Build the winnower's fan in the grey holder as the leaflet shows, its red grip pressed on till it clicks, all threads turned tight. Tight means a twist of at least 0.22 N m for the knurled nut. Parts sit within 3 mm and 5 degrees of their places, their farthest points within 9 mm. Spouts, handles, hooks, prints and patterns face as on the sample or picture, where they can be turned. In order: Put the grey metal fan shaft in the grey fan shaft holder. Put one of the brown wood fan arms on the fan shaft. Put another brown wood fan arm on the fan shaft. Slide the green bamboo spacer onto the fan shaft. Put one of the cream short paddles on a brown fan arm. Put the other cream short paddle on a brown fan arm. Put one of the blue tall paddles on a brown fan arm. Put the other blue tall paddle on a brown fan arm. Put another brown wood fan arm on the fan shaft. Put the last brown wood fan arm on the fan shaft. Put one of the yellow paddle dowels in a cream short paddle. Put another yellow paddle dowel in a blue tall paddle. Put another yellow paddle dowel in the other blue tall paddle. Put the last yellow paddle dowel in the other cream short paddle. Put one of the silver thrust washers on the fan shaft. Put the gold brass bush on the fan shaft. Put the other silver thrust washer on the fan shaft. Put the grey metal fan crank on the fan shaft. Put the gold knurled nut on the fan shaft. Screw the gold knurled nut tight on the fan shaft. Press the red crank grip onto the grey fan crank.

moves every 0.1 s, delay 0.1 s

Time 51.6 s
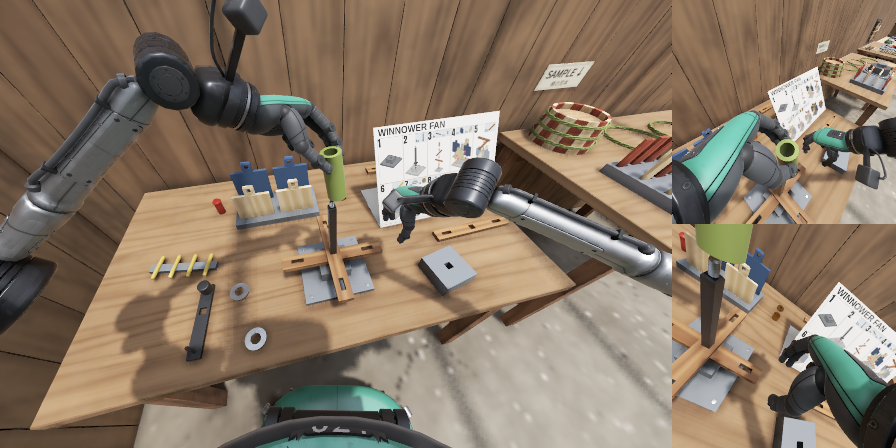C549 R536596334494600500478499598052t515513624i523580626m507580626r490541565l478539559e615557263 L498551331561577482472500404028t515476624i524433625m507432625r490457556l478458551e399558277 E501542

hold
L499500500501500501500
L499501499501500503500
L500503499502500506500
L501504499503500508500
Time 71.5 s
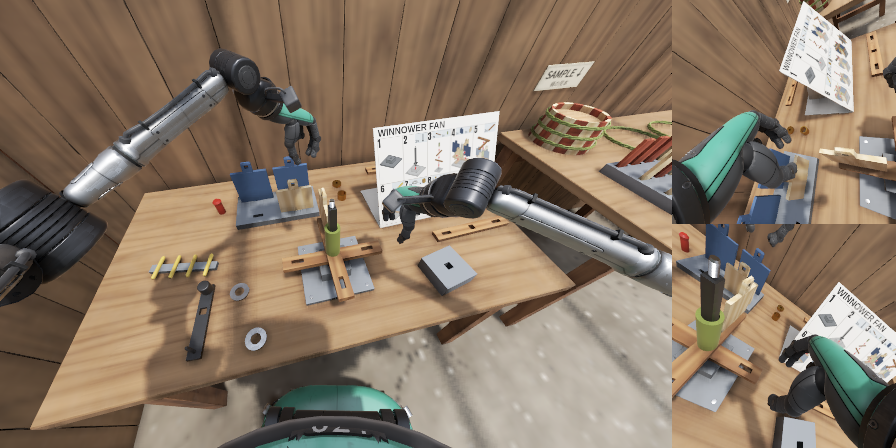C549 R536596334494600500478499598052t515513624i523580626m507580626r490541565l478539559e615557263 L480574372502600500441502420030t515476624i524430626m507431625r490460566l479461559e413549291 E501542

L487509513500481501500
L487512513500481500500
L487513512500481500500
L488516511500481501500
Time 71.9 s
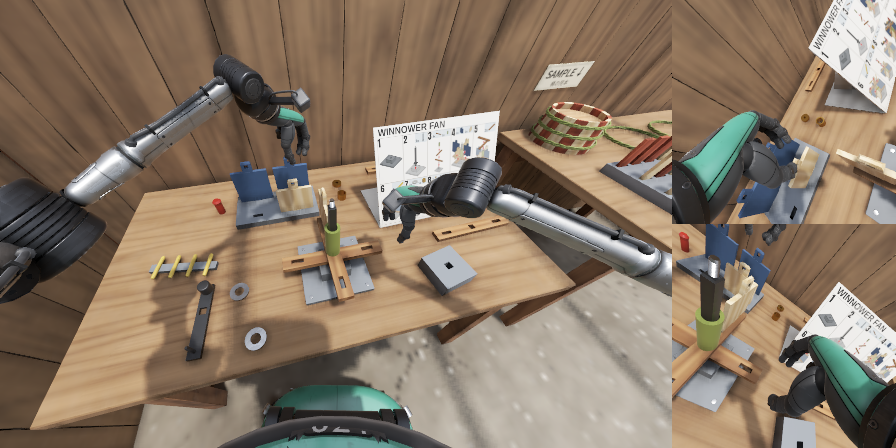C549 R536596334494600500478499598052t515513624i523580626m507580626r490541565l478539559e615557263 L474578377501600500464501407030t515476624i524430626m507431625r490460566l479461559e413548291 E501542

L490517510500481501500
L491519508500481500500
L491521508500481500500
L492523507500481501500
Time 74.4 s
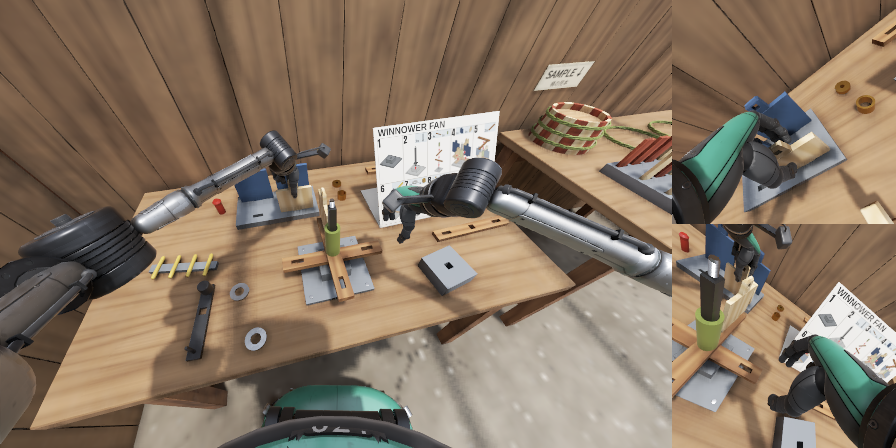C549 R536596334494600500478499598052t515513624i523580626m507580626r490541565l478539559e615557263 L467613384500600499523499403030t515476624i524430626m507431625r490460566l479461559e423560291 E501542

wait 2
Lt500496500i500506500m500505500
hold
Lt500496500i500506500m500505500
Lt500496500i500506500m500505500
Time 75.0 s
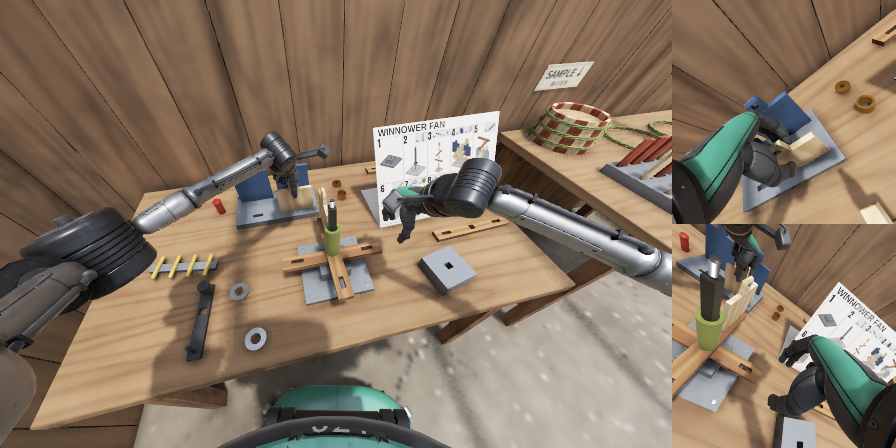C549 R536596334494600500478499598052t515513624i523580626m507580626r490541565l478539559e615557263 L467613384500600500523500403023t515473624i524435626m507435625r490460566l479461559e423560291 E501542

Li500506500m500505500
Lt500497500i500506500m500505500
Lt500496500i500506500m500505500
Lt500496500i500506500m500505500
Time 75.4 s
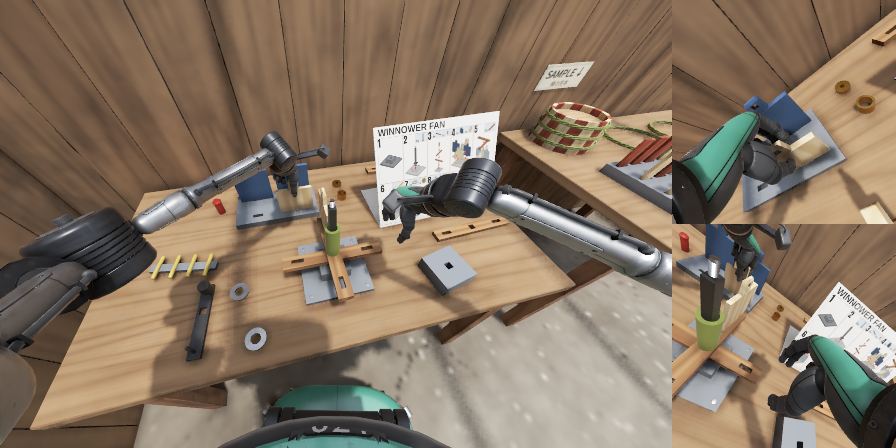C549 R536596334494600500478499598052t515513624i523580626m507580626r490541565l478539559e615557263 L467612384500600500523500403013t515469624i524442626m507441625r490460566l479461559e423560291 E501542

Lt500496500i499506499m500505500
Lt500501500i499501499m500505500
Lt500495499i499504499m500502499
Lt501486496i498507498m499504498r500500498l500499498
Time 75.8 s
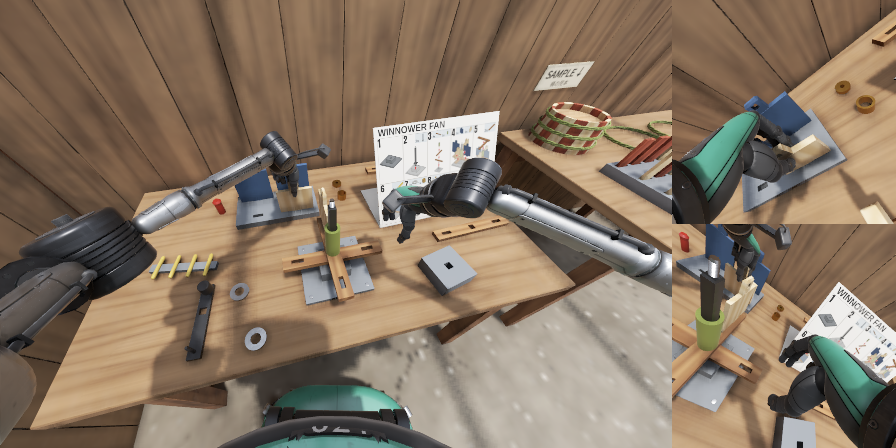C549 R536596334494600500478499598052t515513624i523580626m507580626r490541565l478539559e615557263 L467612384500600500523500403008t515468625i524446626m507446626r490460566l479461559e423560291 E501542

Lt502478492i498510496m499507495r500500497l501500497
Lt502477491i497512495m499509495r500500497l501500497
Lt502477492m499510495r500500497l501500497
Lr500500497
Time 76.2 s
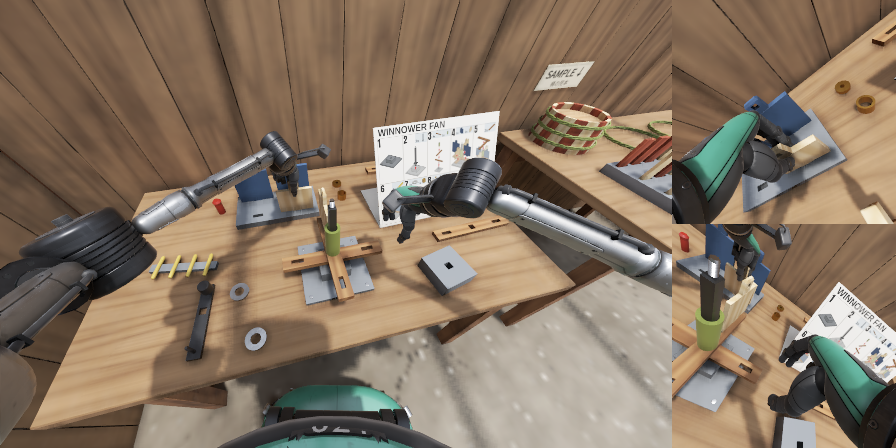C549 R536596334494600500478499598052t515513624i523580626m507580626r490541565l478539559e615557263 L467612384500600500523500403005t515466624i524447626m506446625r490460563l479461557e423560291 E501542

Lr500500497l500500498
Li497513495r500500497l500500498
hold
L500498500r500499498l500499498
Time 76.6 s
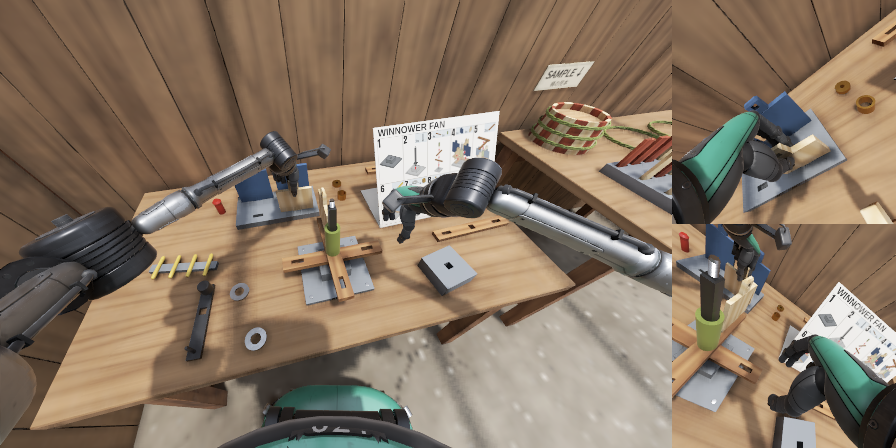C549 R536596334494600500478499598052t515513624i523580626m507580626r490541565l478539559e615557263 L467612384500600500523500403005t515466624i524447626m506446625r490460559l479461554e423560291 E501542

L500493500
L500485499500501500500
L499475496500503500500r499499499l500499499
L496468489500507500500
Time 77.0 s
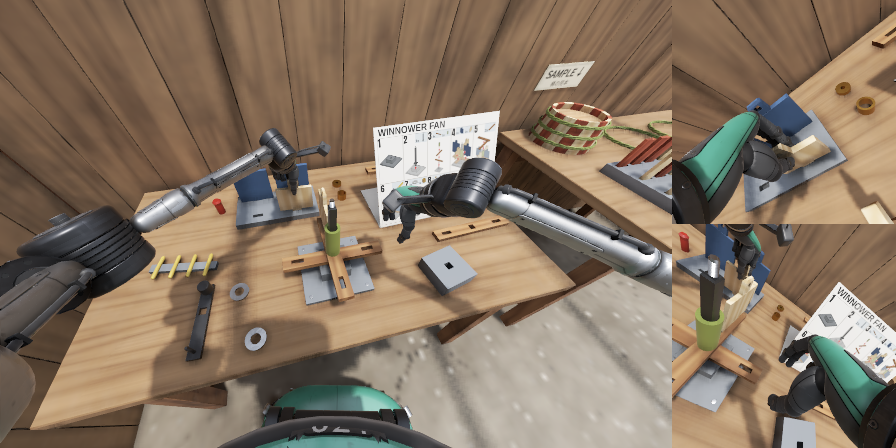C549 R536596334494600500478499598052t515513624i523580626m507580626r490541565l478539559e615557263 L467610384500600500522500403005t515466625i524447626m506446625r490459558l479460552e422559291 E501542

L493465479500511500500
L491464469500514500500i497512495r500499499l500499499e463489485
L489466461499516500500e459488480
L488469457499518500500e459489476
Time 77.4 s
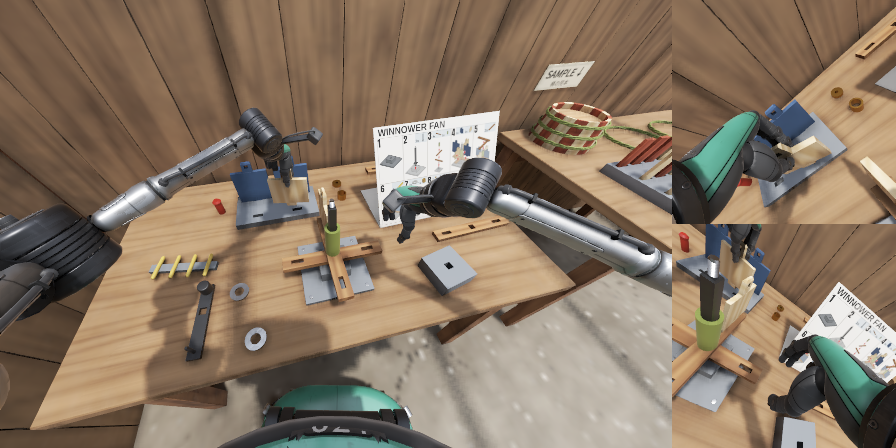C549 R536596334494600500478499598052t515513624i523580626m507580626r490541565l478539559e615557263 L465596376500600500509500400005t514466624i525447626m506446625r490458557l478459551e412556287 E501542

L489473454499519499500e461490473
L491477453499520499500e464489471
L492480453499520500500e467488470
L494484453499520500500
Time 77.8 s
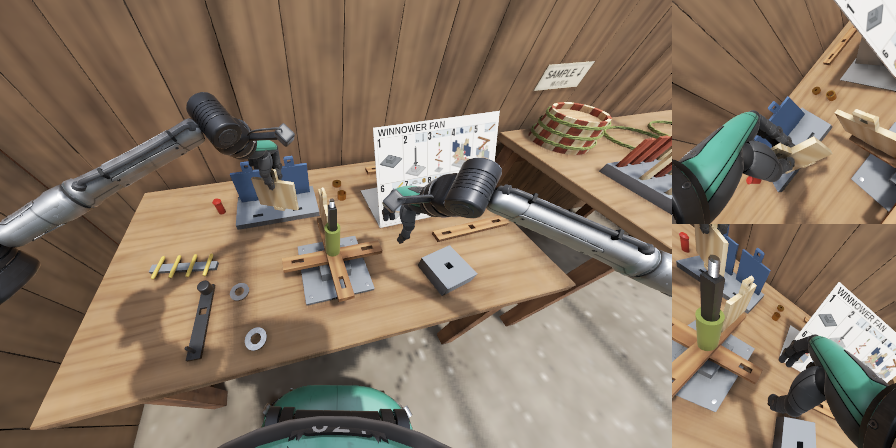C549 R536596334494600500478499598052t515513624i523580626m507580626r490541565l478539559e615557263 L461585358500600500483500401005t514466624i525448626m506446626r490458556l478458550e396551277 E501542

L496486453499519500500
L500489453499519500500
L503491453499520500500t504477491r500499500
L507493453499520499500
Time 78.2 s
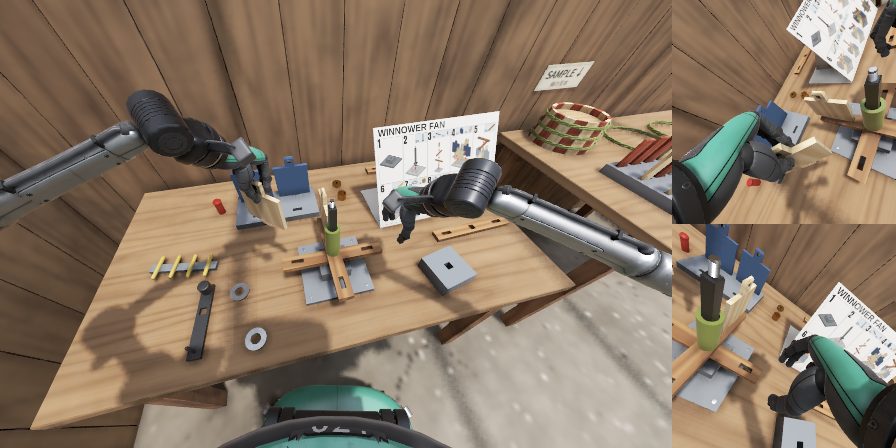C549 R536596334494600500478499598052t515513624i523580626m507580626r490541565l478539559e615557263 L460579339499600500458500409005t514466624i525448626m506446626r490458556l478458550e385547265 E501542

L512496454499519499500
L520499456500519499500
L527503460499520500500
L534505465499520500500
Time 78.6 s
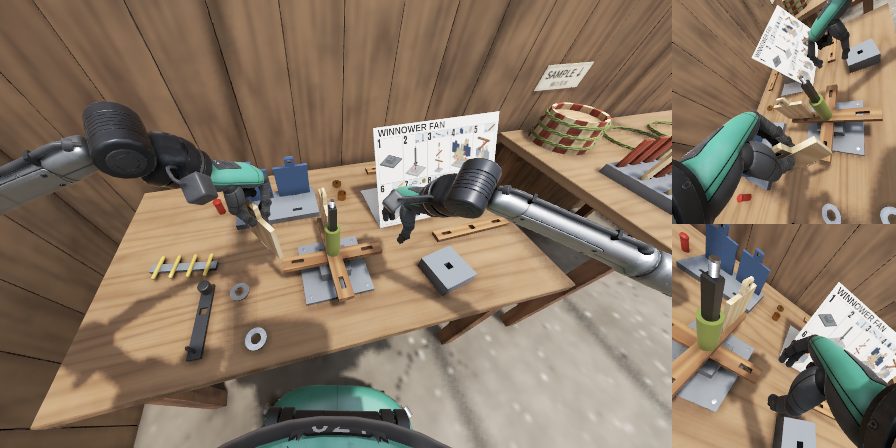C549 R536596334494600500478499598052t515513624i523580626m507580626r490541565l478539559e615557263 L465578320500600500435500424005t515466624i525448626m506446626r490457556l478458550e380543256 E501542

L541507472499519500500e512511521
L547509479499519500500
L551509487500519500500
L552511493500518499500
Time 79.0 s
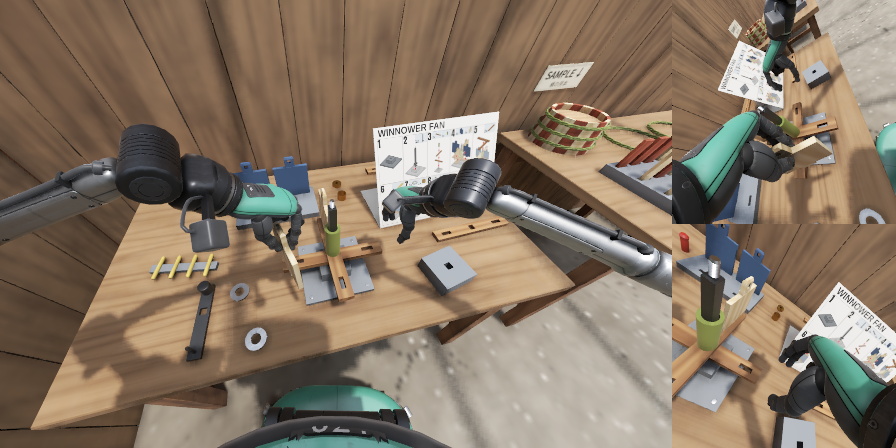C549 R536596334494600500478499598052t515513624i523580626m507580626r490541565l478539559e615558263 L480580308499600500417499445005t515466624i525448626m506446626r490457556l478458550e384548264 E501542

L549512499500516499500
L541513501500513499500
L531513503500509500500
L518512502500505500500
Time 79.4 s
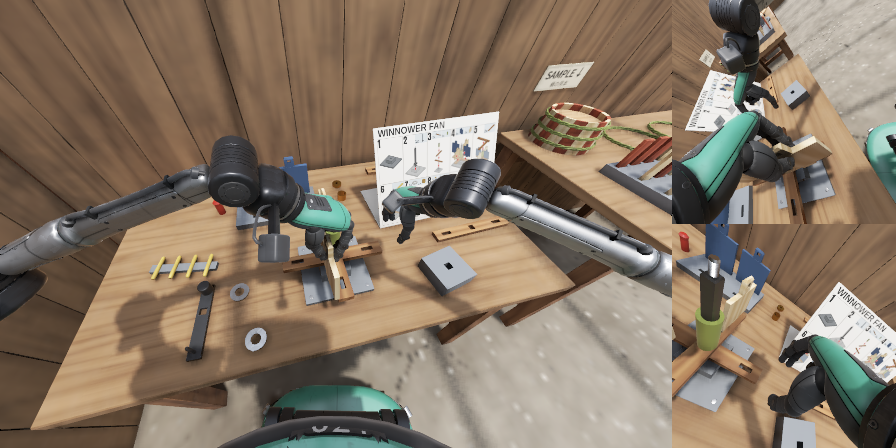C549 R536596334494600500478499598052t515513624i523580626m507580626r490541565l478539559e615558263 L500586307500600499406500466005t515466624i525448626m506446626r490457556l478458550e399556278 E501542

L508511501
L501508500501501499500
L499504500
L499502500
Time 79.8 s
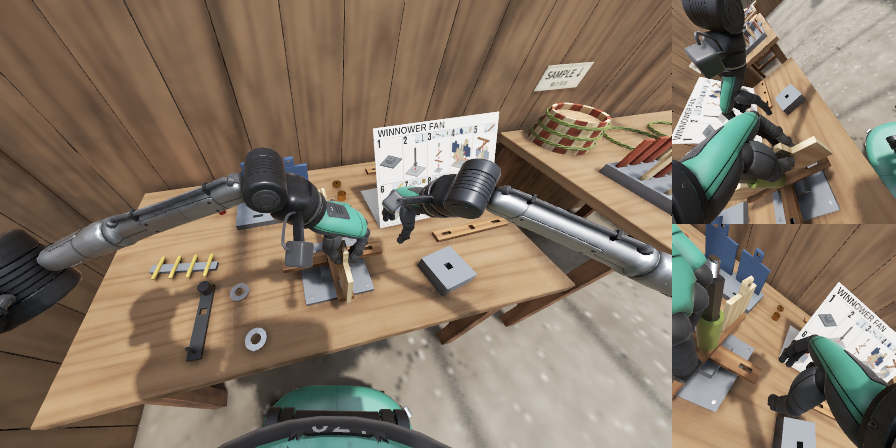C549 R536596334494600500478499598052t515513624i523580626m507580626r490541565l478539559e615558263 L505590308500600500405500470005t515466624i525448626m506446626r490457556l478458550e403559280 E501542

hold
hold
L500499500t505477492i495513495m499511494
hold
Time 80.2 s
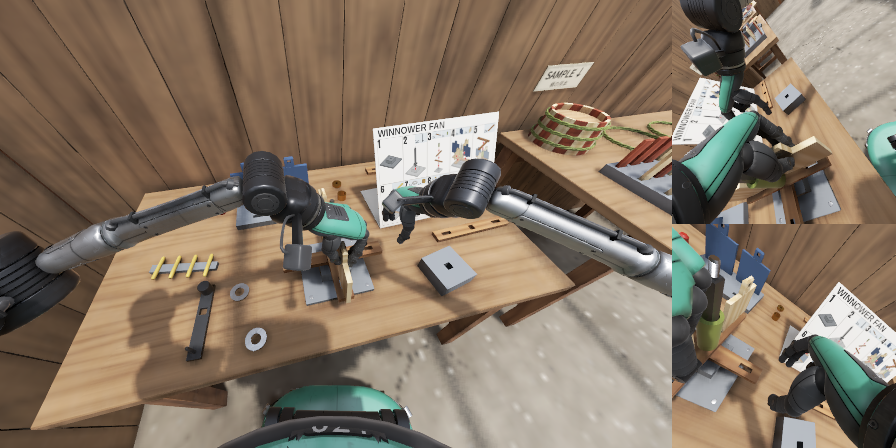C549 R536596334494600500478499598052t515513624i523580626m507580626r490541565l478539559e615558263 L505591308500600500404500471005t515466624i525448626m506446626r490457556l478458550e403559280 E501542

hold
hold
L500501500500499500500
L501503500500498500500
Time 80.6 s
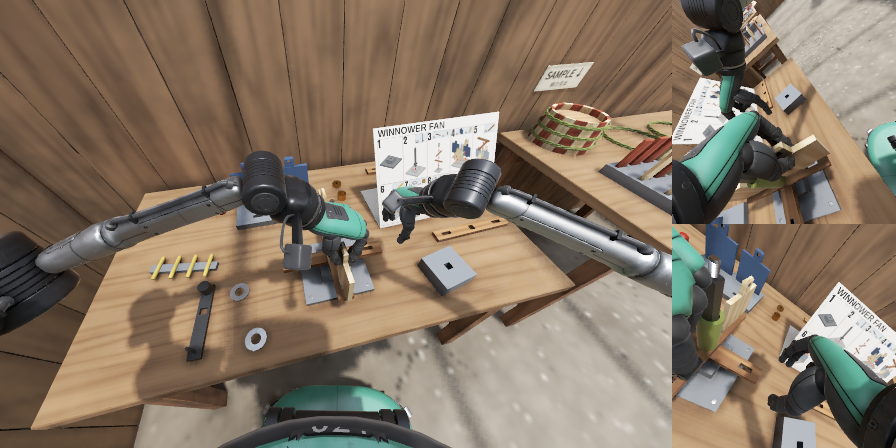C549 R536596334494600500478499598052t515513624i523580626m507580626r490541565l478539559e615558263 L505591308500600500404500470005t515466625i524447626m505446625r490457556l478458550e403559280 E501542

L501505500500497500500
L501506500500497500500
L500507500
L500507500
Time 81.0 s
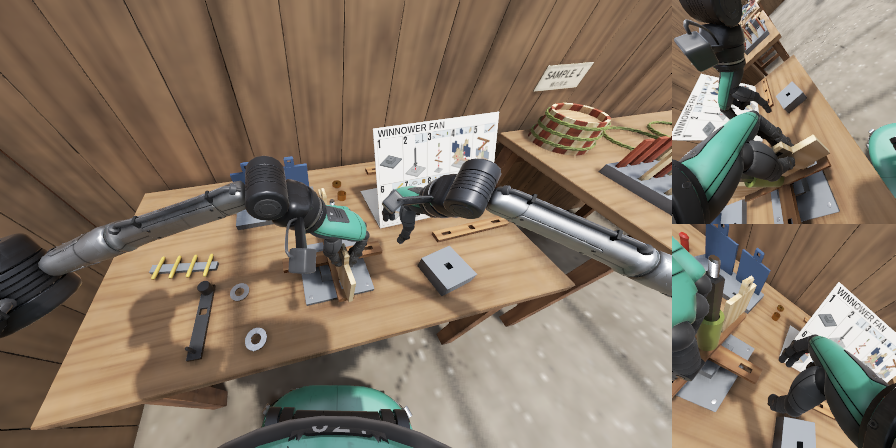C549 R536596334494600500478499598052t515513624i523580626m507580626r490541565l478539559e615558263 L505593308500600500406500467005t515466625i524447626m505446625r490457556l478458550e403560279 E501542

L500505500
L500504500
hold
Lt503477491
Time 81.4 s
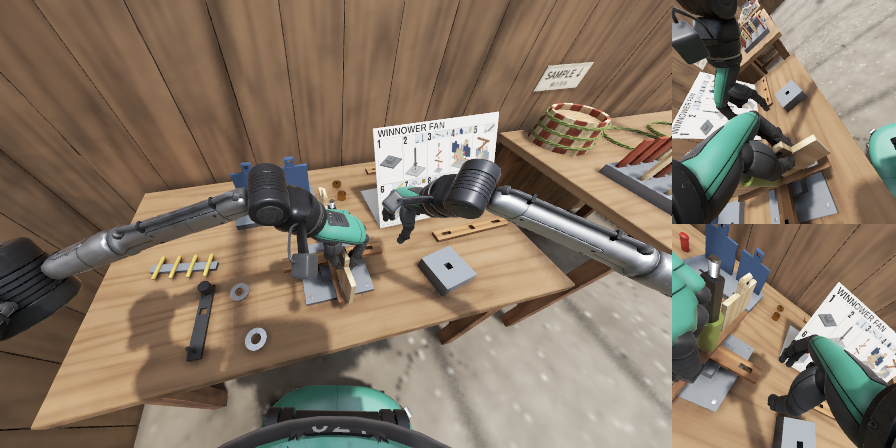C549 R536596334494600500478499598052t515513624i523580626m507580626r490541565l478539559e615558263 L505595308500600500406500467005t515466625i524447626m505446625r490457556l478458550e403561279 E501542

hold
hold
L500501499502500501500t505466484i495519491m500515491l501500501
L500502497503500501500t507456473i493525486m499521486
